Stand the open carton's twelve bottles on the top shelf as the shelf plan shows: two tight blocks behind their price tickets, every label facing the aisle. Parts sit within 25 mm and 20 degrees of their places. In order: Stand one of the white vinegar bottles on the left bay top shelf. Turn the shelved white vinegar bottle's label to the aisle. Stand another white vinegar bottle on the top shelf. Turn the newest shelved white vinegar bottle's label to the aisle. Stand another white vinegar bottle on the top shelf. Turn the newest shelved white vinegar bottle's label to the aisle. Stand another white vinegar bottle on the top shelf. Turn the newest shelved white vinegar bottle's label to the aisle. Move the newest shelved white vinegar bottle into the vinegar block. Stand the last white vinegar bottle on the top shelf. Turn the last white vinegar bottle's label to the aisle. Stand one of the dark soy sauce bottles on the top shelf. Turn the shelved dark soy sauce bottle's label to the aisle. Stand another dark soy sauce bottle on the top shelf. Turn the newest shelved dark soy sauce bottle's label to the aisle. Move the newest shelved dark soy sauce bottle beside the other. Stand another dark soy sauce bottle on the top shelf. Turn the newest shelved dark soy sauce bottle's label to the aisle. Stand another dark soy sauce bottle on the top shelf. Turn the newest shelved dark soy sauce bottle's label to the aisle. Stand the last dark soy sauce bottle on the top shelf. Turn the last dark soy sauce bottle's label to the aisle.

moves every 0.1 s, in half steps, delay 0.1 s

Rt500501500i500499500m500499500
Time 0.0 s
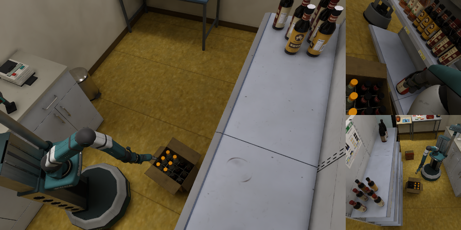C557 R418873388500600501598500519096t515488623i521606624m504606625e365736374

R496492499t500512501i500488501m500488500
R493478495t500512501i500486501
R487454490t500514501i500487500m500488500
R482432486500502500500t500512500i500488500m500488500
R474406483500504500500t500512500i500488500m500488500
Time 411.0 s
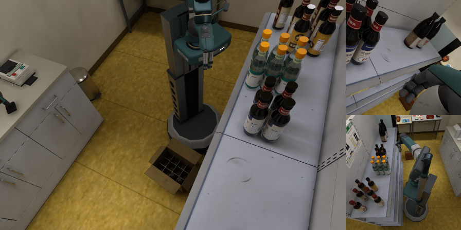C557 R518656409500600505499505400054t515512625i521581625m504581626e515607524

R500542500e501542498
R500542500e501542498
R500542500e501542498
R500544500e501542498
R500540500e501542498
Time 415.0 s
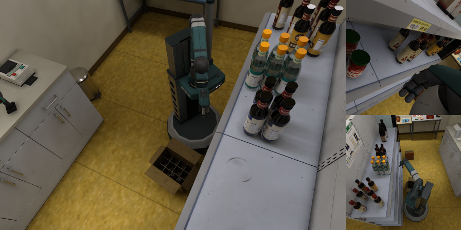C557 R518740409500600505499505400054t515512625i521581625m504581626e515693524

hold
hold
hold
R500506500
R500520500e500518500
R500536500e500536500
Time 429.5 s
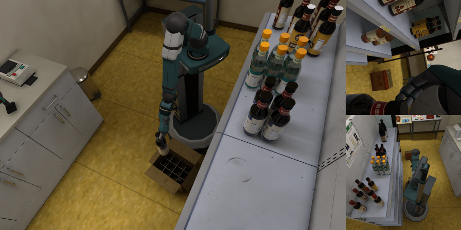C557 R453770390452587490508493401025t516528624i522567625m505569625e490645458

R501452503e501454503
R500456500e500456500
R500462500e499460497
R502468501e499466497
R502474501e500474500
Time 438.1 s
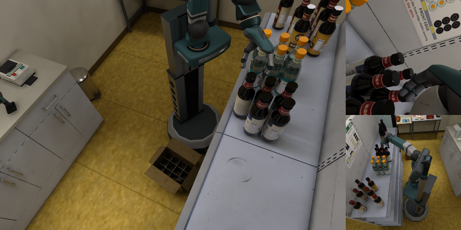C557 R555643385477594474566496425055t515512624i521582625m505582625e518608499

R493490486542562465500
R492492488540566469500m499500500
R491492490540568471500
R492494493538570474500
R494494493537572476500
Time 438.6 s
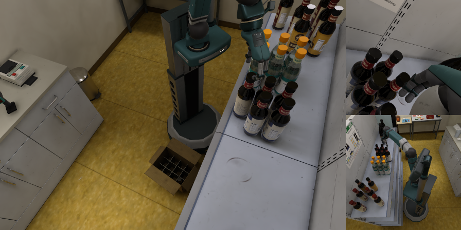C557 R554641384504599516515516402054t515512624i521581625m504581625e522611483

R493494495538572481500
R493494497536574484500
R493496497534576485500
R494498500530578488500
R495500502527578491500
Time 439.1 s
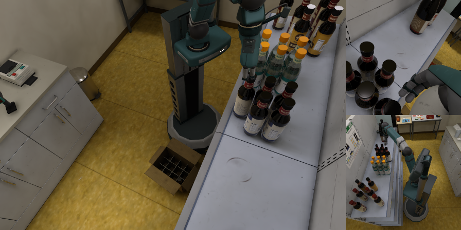C557 R554639383538587532458547423054t515512624i521581625m504581625e525617470

R495500502526580495500
R495500502523582496500
R497502503522582500500
R497502507515580500500
R499500508508582501500
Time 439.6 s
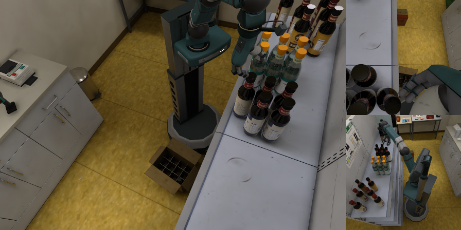C557 R554639383558580515424560474054t515512624i521581625m504581625e526621464

R501498509502582501500
R503500510500578500500
R502500505500564500500
R501500503500546500500
R500500500500526500500
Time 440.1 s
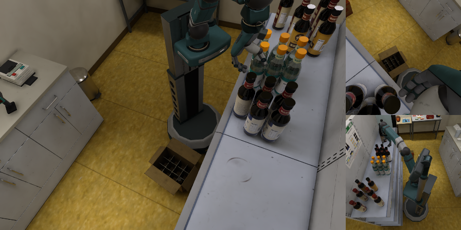C557 R554639384556580476426560531054t515512624i521581625m504581625e526618469

hold
hold
hold
R502518501
R502536501
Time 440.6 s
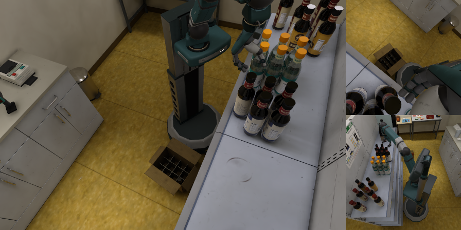C557 R554639384553580470431560539054t515512624i521581625m504581625e526617470

R500550500
R500554500
R500548500
R500534500
R500518500
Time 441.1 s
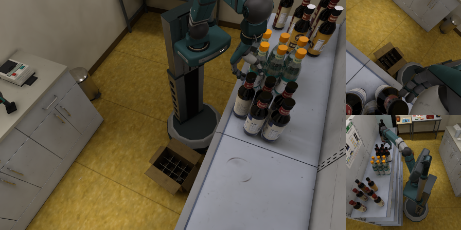C557 R554651384553580470430560539054t515512624i521581625m504581625e525615474

hold
hold
hold
Rt500512500i500488500m500489500
hold
Rt500511500i500488500m500488500
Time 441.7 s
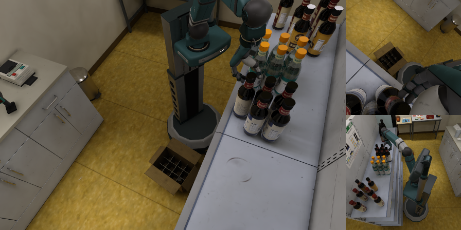C557 R554653384553580470430560539039t515519624i522573626m504573625e525615475

R498500499t500499500i500499500m501500500
Rt501503499i499498499
Rt501509498i499495498m501500499
Rt501514498i499493498m500498499
Rt501512498m500497499
R500500500500498500500t501513498i500492499m500495499
R500500500500494500500
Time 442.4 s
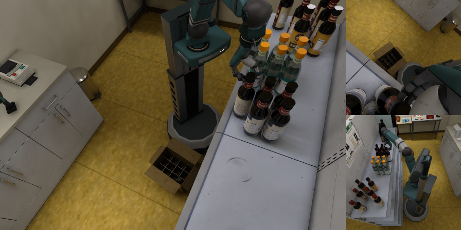C557 R554653383553580471430560539037t515520624i521571625m504573625e525615475

R499500497500480500500
R498500495500464500500
R499500493498446499500
R499500493498434499500
R499500493498428499500
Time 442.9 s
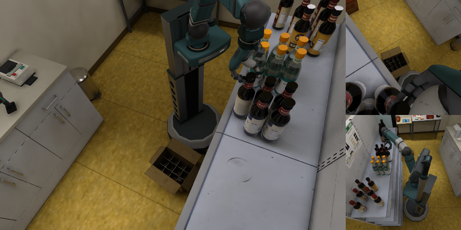C557 R554653383560580492421560511036t517520624i521571626m504571625e525616472

R501500492500424500500
R503500493500424500500t498513498m500498500
R504502491498426499500
R503502493498426499500
R504502495500426500500
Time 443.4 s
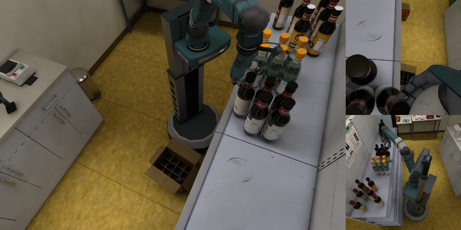C557 R554653383551580532432560458036t516520625i522571626m504571625e526620465

R507502494500424500500
R507502494498424499500
R506502496500426500500
R508502497500426500500
R510502497500426500500
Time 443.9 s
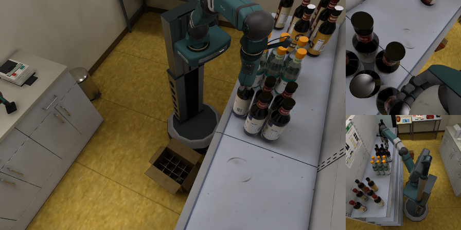C557 R554653383520580557474560424035t516520625i522571626m503571625e528626457

R509502499500424500500
R508502501502424501500
R508502501502426501500
R508502501502430501500
R507502503502434501500
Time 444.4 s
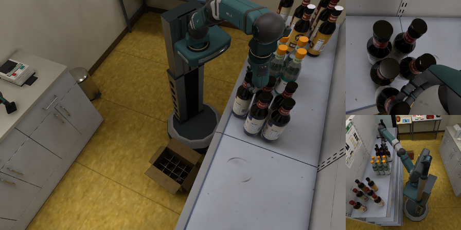C557 R554653383480580556526560424035t516520625i522571626m503571625e531631452

R505502504502450501500
R503502503502466501500
Rt498513497
R499502502502494501500
hold
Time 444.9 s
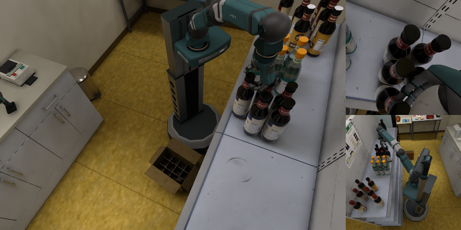C557 R554653383466580549546560434035t515520624i522571626m503571625e533632451

hold
Rt499509498i500494498
Rt500503500i500498500m500499500
Rt500499500i500501500m500501500
Rt500497500i500504500m500504500
Rt500496500i500506500m500506500
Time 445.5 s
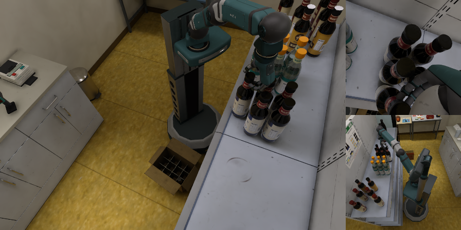C557 R554653383465580549546560435038t515518625i522571626m503571625e533632451

R500498500500500500500t500492500i500511500m500509501
R500486500494500498500t500495500i499508500
R499472502491500496500i499504500
R499454504483502495500m501501500
R496440505477502493500
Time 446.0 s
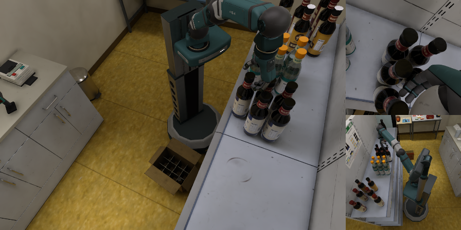C557 R555648383467584544547555431054t515512625i521582626m504581626e532630454

R483440510479506494500
R465452518483512493500t500501500
R439472529490524494500
R416488542495534496500
R408496554494538493500
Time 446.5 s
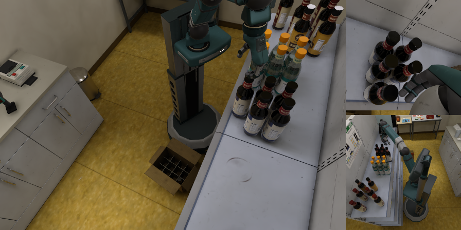C557 R546638387476590536539543419054t515512625i521581626m504581626e526620466

R411498555488538493500
R422496555480534492500
R430496552471530493500
R435498554464530492500
R439500555464530492500
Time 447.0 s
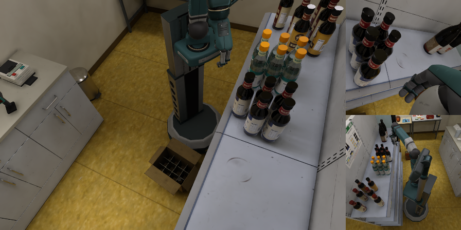C557 R525638403495598521510522403054t515512625i521581626m504581626e516607504

R451500547470524494500
R466500532480516496500
R481500514490508498500
hold
hold
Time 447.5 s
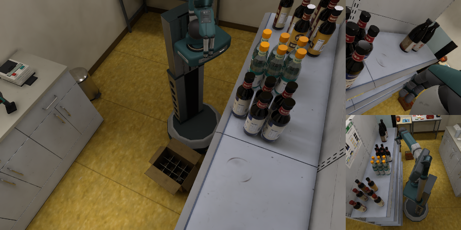C557 R518638409501600505498505400054t515512625i521581626m504581626e515608521

hold
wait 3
R500506500e500506500
R500514500e500514500
R500520500e500522500
R500524500e500526500
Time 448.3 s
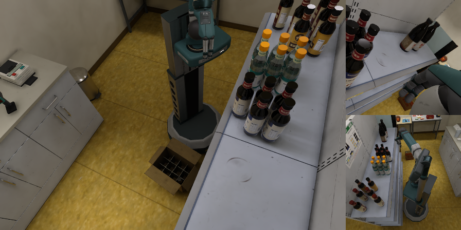C557 R517640410500600506498506400054t515512625i521581626m504581626e515610521

R500532500e500532500
R500538500e500538500
R500544500e500542500
R500550500e499544502
R500554500e501544503
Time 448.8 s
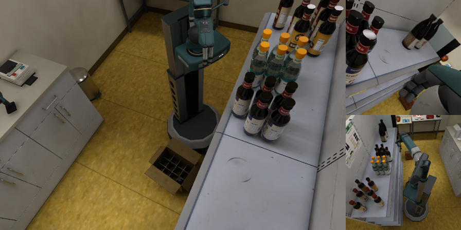C557 R517650409500600506498506400054t515512625i521581626m504581626e515620521

R498548499e499544502
R498542499e500544500
R500542500e500544500
R500544500e500544500
R500544500e500544500
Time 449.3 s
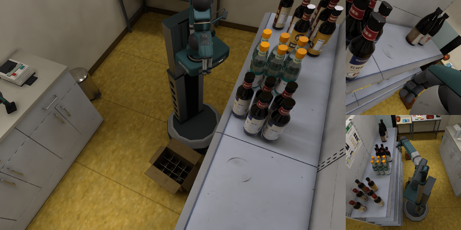C557 R517663409500600506498506400054t515512625i521581626m504581626e515632522

R500544500e500544500
R500544500e500544500
R500542500e500544500
R500542500e500544500
R500542500e500544500
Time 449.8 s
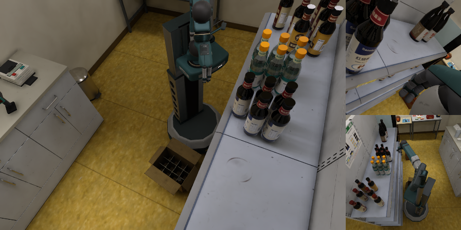C557 R517674410500600506498506400054t515512625i521581626m504581626e515643522

R500544500e500544500
R500544500e500544500
R500544500e500544500
R500544500e500544500
R500542500e500544500
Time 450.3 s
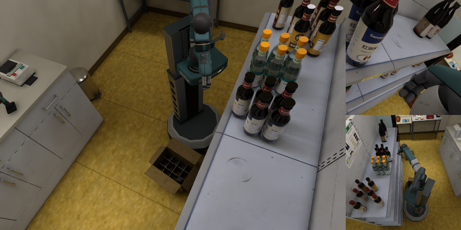C557 R517686410500600506498506400054t515512625i521581626m504581626e515655522

R498544499e500544500
R498544499e500544500
R500544500e500544500
R500542500e500544500
R500544500e500544500
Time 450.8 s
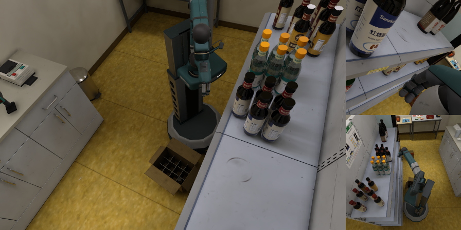C557 R517696409500600506498506400054t515512625i521581626m504581626e515664522

R500542500e500544500
R500544500e500544500
R500544500e500544500
R500546500e500544500
R500544500e500544500
